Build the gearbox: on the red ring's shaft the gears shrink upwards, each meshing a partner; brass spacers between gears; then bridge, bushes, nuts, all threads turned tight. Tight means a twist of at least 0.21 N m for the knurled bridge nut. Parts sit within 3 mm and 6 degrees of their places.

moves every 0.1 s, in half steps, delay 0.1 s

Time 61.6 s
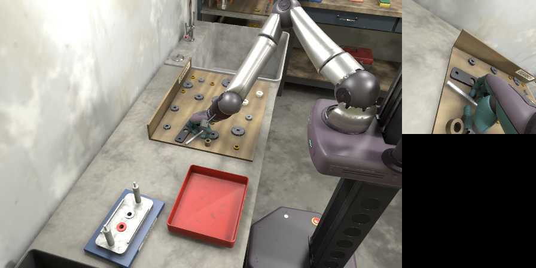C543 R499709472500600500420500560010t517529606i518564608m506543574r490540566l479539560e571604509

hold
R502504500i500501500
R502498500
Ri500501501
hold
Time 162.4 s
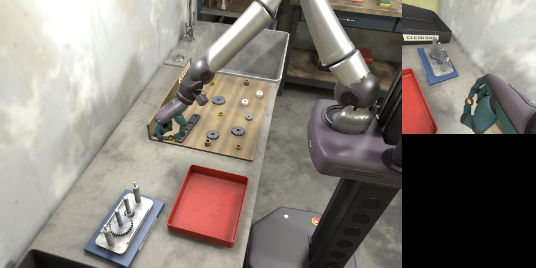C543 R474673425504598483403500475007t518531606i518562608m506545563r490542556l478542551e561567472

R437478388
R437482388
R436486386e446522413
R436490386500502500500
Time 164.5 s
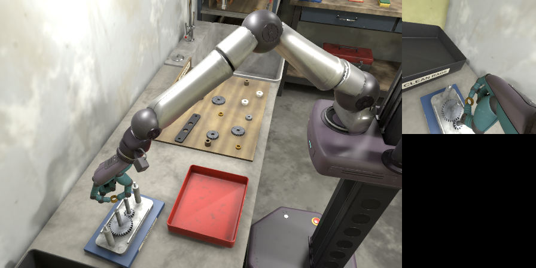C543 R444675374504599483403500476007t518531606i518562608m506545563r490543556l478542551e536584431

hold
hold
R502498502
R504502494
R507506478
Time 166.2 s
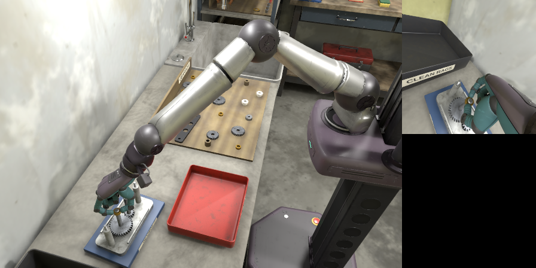C543 R445687370504598483403500476007t518531606i518562608m506545563r490543556l478542551e533590426

R502550502
R502540502
R502528502
R502520502
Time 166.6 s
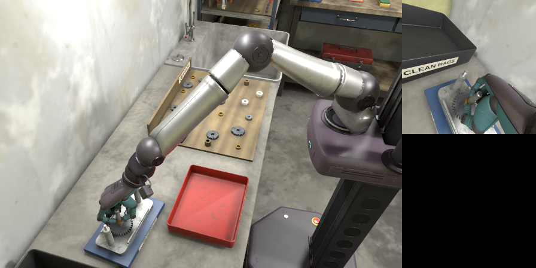C543 R445696370505598483403500476007t518531606i518562608m506545563r490543556l478542551e531595425

R502512502
R504508502
R502504502
hold
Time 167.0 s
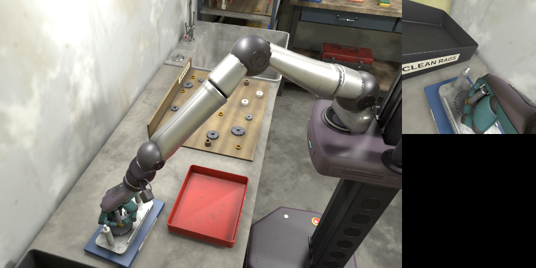C543 R445699370504598483403500476007t518531606i518562608m506545563r490543556l478542551e531596425

R502500500
hold
hold
hold
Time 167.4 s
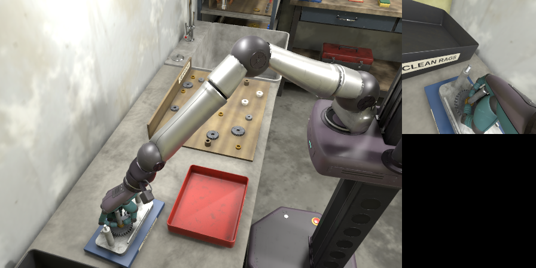C543 R445700370504598483403500476007t518531606i518562608m506545563r490543556l478542551e531596424

R502496502t500502499i500497499
R502494502t501500500i500499500
Rt500498500i500502500
R502494502t500495500i500504500
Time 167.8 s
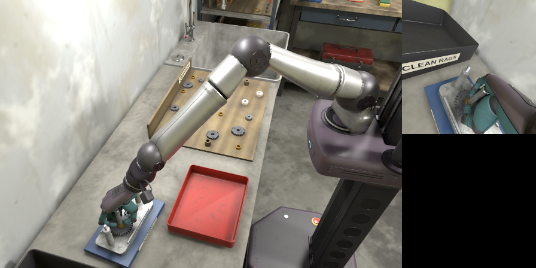C543 R445699370504598483403500476008t518531606i518562608m506545563r490543556l478542551e531596424

R502484502t498492500i499508499m500499503r500499502l500499501
R502466502m500500506r500500504l501498505
R504444502t499498500i499503500m500499507r500499504l500499504
R504426502m500500506r500497504l501498504e515464517
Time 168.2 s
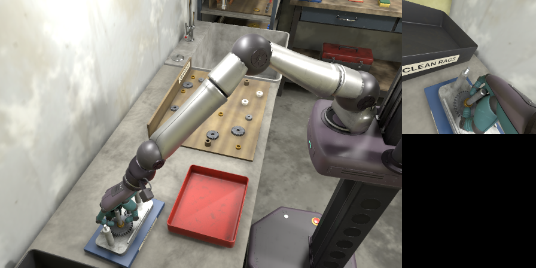C543 R445696370504598483403500476019t517523606i517570607m506544568r490542559l478540554e532593425

R504406502m500500505r500498504l501499504e519456521
R504392506r500499505l501500504e526448524
R513386521m500500502e532438532
R527392542
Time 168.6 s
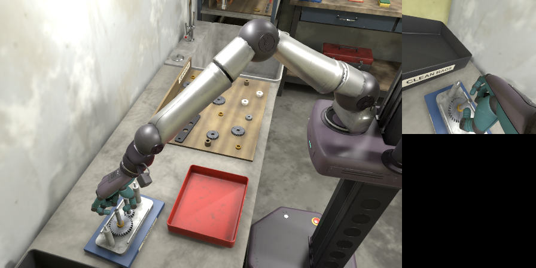C543 R445679371504598483403500476018t517524606i517570608m506544573r490540565l479539559e537583429

R543412569
R554436591
R561460604500502500500
R563476610
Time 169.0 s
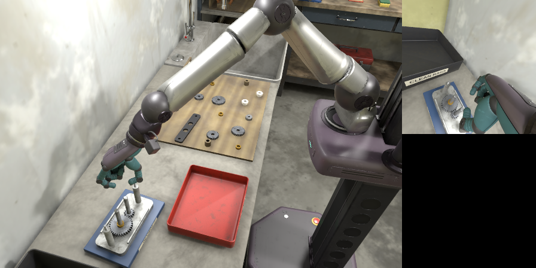C543 R453664384504599483403500476018t517524606i517570608m506544574r490540566l479539559e547570441

R565488610
R565496612
R567502612
R565506612
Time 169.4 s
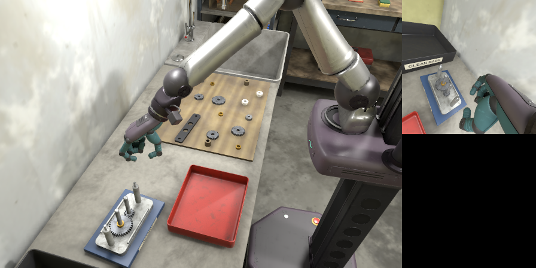C543 R464662404503599483403499477018t517524606i517570608m506544574r490540566l479539559e557563455

R565510610
R565514610
R565518610500502498500
R565520610
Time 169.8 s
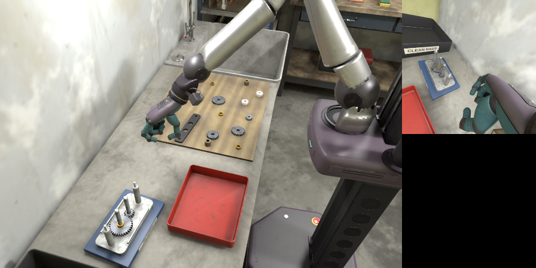C543 R476664424504599483403500477018t517524606i517570608m506544574r490540566l479539559e567561470

R565524610
R565526610e566526594
R565528608
R565530608
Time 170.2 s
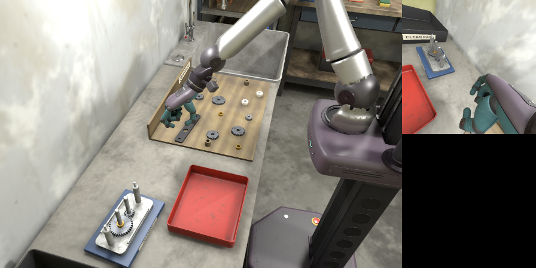C543 R487669444504599483402500478018t517524606i517570608m506544574r490540566l479539559e579565486

R563532606
R563534606500502500500
R563536604
R563538604
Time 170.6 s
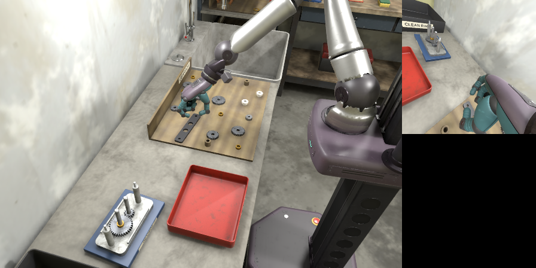C543 R498675463504599483402500478018t517524606i517570608m506544574r490540566l479539559e593572500

R561542604
R561546604
R559548600
R558550596500502500500
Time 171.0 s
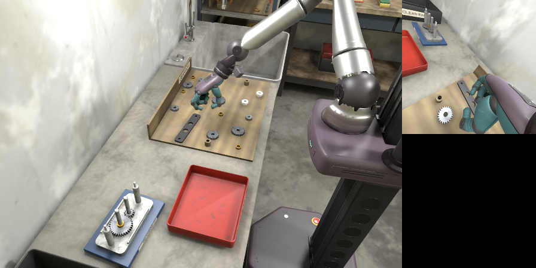C543 R509683483504598483402500479018t517524606i517570608m506544574r490540566l479539559e607583510

R554552589
R549554581
R540552566
R533550550
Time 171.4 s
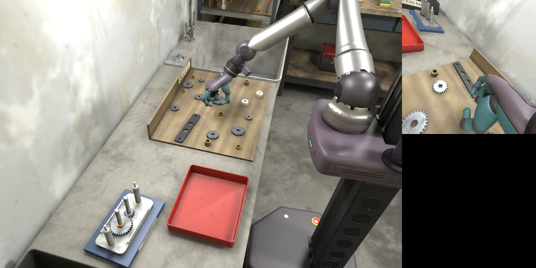C543 R518693499504598483402500479018t517524606i517570608m506544574r490540566l479539559e617595516

R522544533
R513538517
R506524506
hold
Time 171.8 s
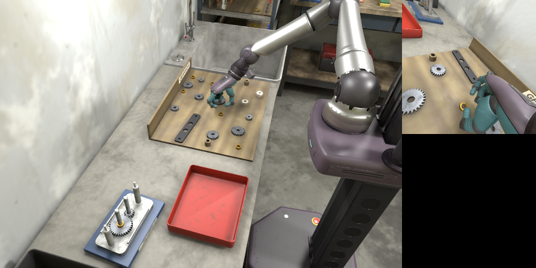C543 R522701505504598483402500479018t517524606i517570608m506544574r490540566l479539559e619601518

hold
hold
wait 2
R500498496
R500498494
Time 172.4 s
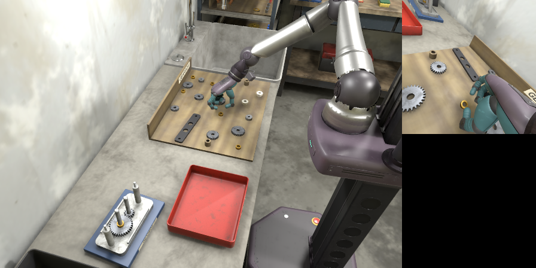C543 R522701505504598483402500480018t517524606i517570608m506544574r490540566l479539559e619601518

hold
hold
hold
R500504498
R500512498e502516506
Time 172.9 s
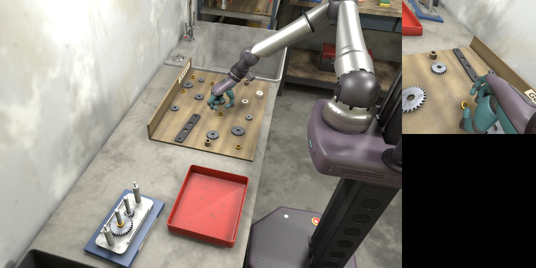C543 R522702504504598483402500480018t517524606i517570608m506544574r490540566l479539559e619601518

R500524498e501524508
R502532500e497528508
R502530498
R502524498
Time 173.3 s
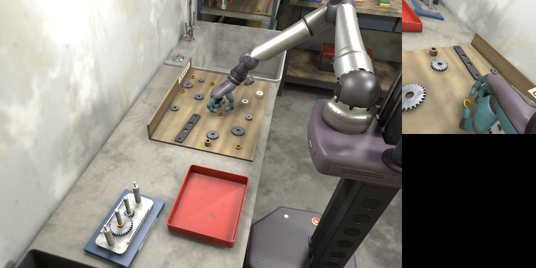C543 R522707504504598483402500480018t517524606i517570608m506544574r490540566l479539559e618605520

R502516498
R502512498
hold
hold
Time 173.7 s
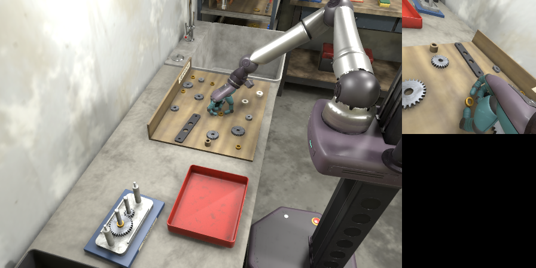C543 R522709504504598483402500480018t517524606i517570608m506544574r490540566l479539559e618607520

hold
Rt501505500i501495500
hold
Ri501495500
Ri500495500
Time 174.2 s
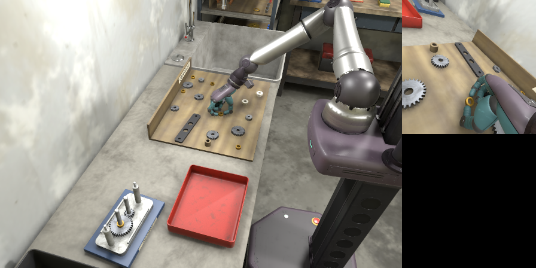C543 R522709504504598483402500480011t517528606i518565608m506544574r490540566l479539559e618607520

Rt500501500i500495500
Rt500502500i500495500
Rt500499500i500499500
Rt500502499i500498499m500500499r500500499
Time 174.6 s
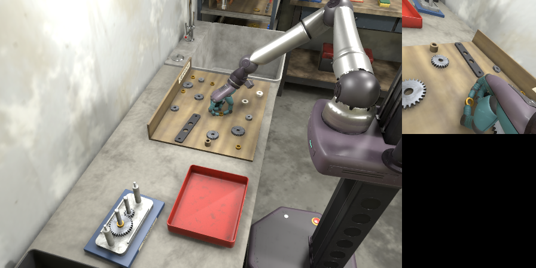C543 R522709504504598483402500480009t517529607i518561608m506544574r490540566l479539559e618607520

Rt500504498i501496498m500500497r500500497l500500497
R500494498
R500486498t500504498i501494497m500500497r500500497
R500474498m500500497r500500497l501501498
R502466498m500500497l501501498
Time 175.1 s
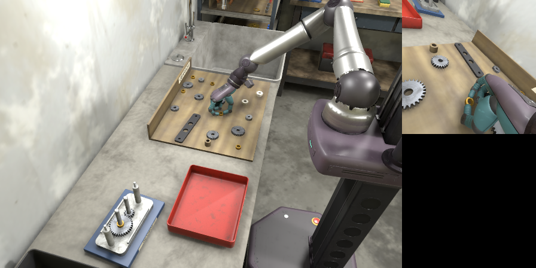C543 R522708504504598483402500480007t518531606i518561608m506544570r490540562l479540556e618605520

R502458498m500500497r500500497l501501498
R502456498m500500497l500500498
R502468498m500500497r500501497l500500498
hold
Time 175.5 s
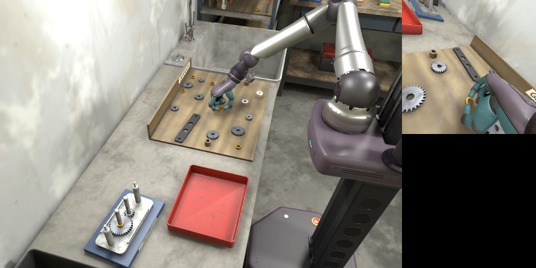C543 R522701504504599483402500480007t518531606i518561608m507544566r490540559l479540553e619601518

R502496498m500501497r500501498l500501498
hold
hold
R495480488r500502499
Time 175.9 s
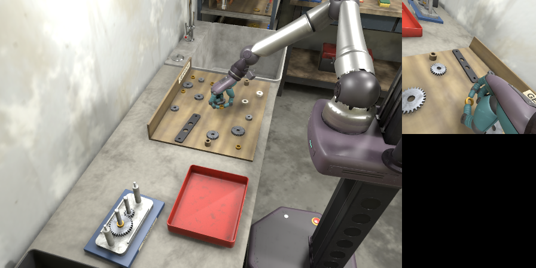C543 R522700504504598483402500480007t518531606i518561608m507545563r490541557l478541551e620600518

R489462479
R475448458
R466446440
R453446421
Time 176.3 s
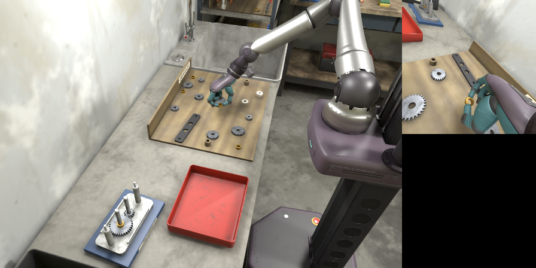C543 R519693500504598483402500480007t518531606i518561608m507545563r490543556l478541551e616593515

R446448409500498500500
R439452400
R439456396
R437460394
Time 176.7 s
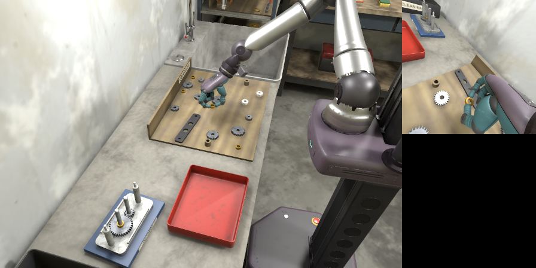C543 R509685484504598483402500479007t518531606i518561608m507545563r490543556l478541551e603582509

R437464394
R437466394
R437468392500498502500
R437470392
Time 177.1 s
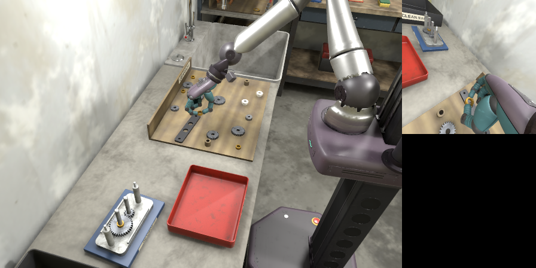C543 R497678464504598483402500479007t518531606i518561608m507545563r490543556l478541551e587572498

R437472392
R435472394
R435474392
R435476392
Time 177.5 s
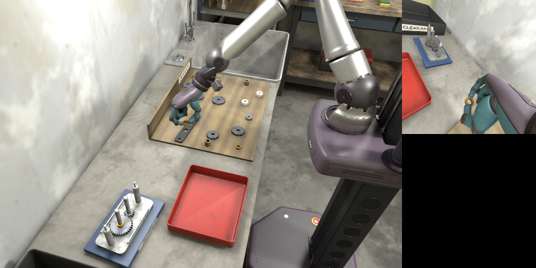C543 R485673445504598483403500478007t518531606i518561608m507545563r490543556l478541551e572566483

R437478392500498500500
R437482392
R437484394e437504420
R435486392e439510420
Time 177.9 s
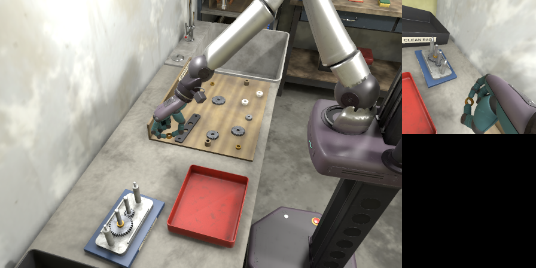C543 R473670425504598483403500477007t518531606i518561608m507545563r490543556l478541551e560565467

R435488392
R435492392
R437496394
R441500400500498502500
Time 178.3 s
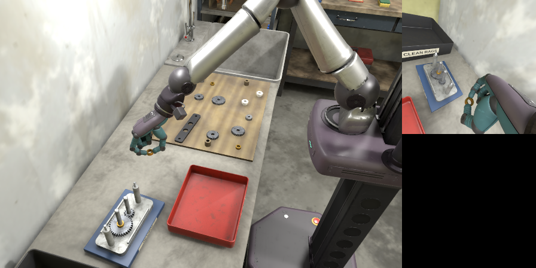C543 R461668405505598483403501477007t518531606i518561608m507545563r490543556l478541551e550569452

R446506409
R455514425
R464520438
R475526458
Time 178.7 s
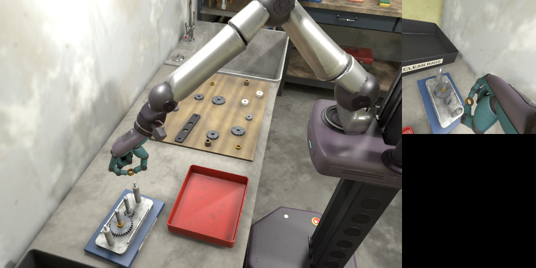C543 R451670389505599483403500476007t518531606i518561608m507545563r490543556l478541551e542576441

R484528475
R493520490
hold
hold
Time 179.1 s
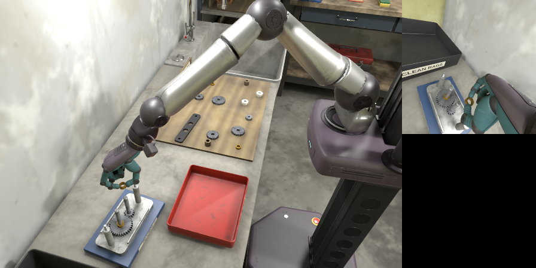C543 R448675384504599483403500476007t518531606i518561608m507545563r490543556l478541551e539579438

hold
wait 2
R504496504
R504496506
hold
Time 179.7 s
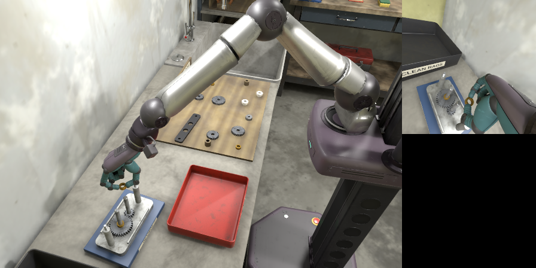C543 R448675384504599483403500476007t518531606i518561608m507545563r490543556l478541551e539579438

hold
hold
R507504486
R510512471
R510518473
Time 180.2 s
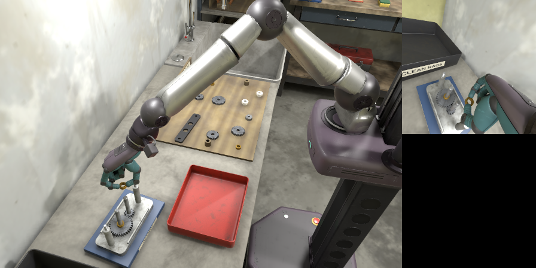C543 R448675383504598483403500476007t518531606i518561608m507545563r490543556l478541551e539579436

R505520488
R502520500
R502518502
R502516502
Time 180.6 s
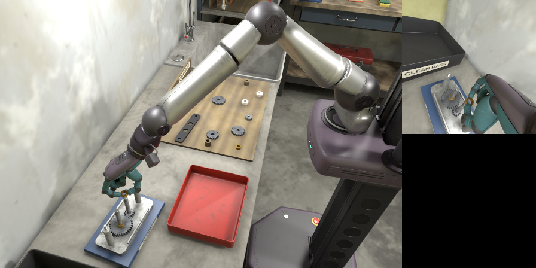C543 R449679381504599483403500476007t518531606i518561608m507545563r490543556l478541551e538581434

R504514502
R504512502
R502514502
R502532502
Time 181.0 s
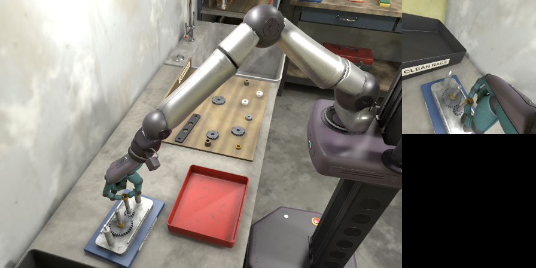C543 R449682380504599483403500476007t518531606i518561608m507545563r490543556l478541551e537582434

R502552502
R502560502
R502556502
R502544502
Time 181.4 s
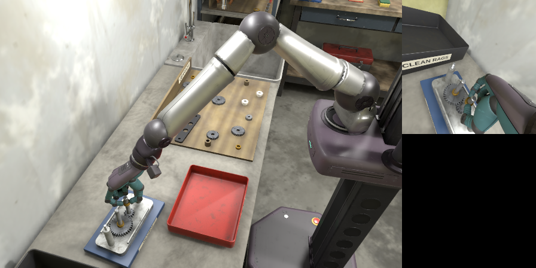C543 R449691381504599483403500476007t518531606i518561608m507545563r490543556l478541551e534587432

R502534502
R504524502
R502518502
R502512502
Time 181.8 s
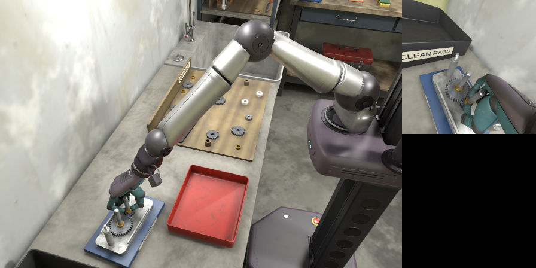C543 R449698381504599483403500476007t518531606i518561608m507545563r490543556l478541551e533591431

R502508502
hold
hold
hold
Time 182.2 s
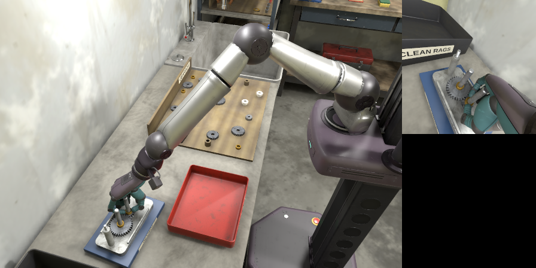C543 R449699381504599483403500476007t518531606i518561608m507545563r490543556l478541551e532591431

R502496502t500501499i501496498
Rt499500500i500499500
Rt500498500i500502500
R502494502t500495501i500504500
R502482502t499490501i498511499m500499503r500499502l500499501
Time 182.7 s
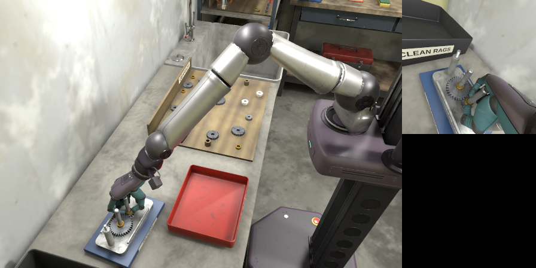C543 R449699381504599483403500476011t518529607i518564608m507545563r490543556l478541551e532591431

R502466502t498488501i498513499m500499506r500497503l501497503
R504446502t499493500i499509499m500500506r500498506l500498505
R504426502t500498499m500500506r500499504l500499503
R502406502t500500499m500500505l500500502
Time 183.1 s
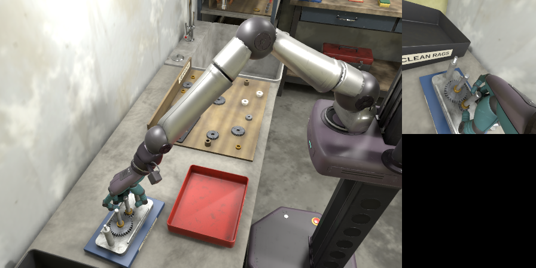C543 R449691381504599483403500476027t517518607i516576607m507544570r491540561l478539555e535586432

R502394506500502500500m500500504r500500502l501500502
R508406534500510500500
R516428563500520500500r500500502l500500502e541442521
R520458587500532500500r500500502l500500502e543446507
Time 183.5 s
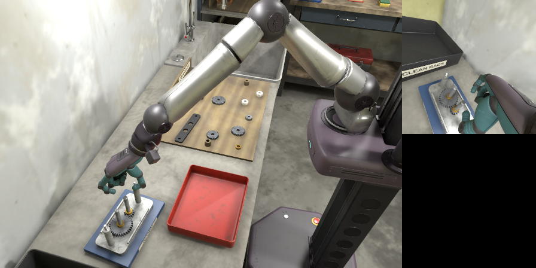C543 R450674386503599483402500482027t516518607i516576607m507544574r491540563l479539558e542575435

R520476595500540500500e541452489
R520490595500542498500r499500502l500500501e538458471
R522494593500544500500e534466466
R522498593500544500500r500500501e530472462
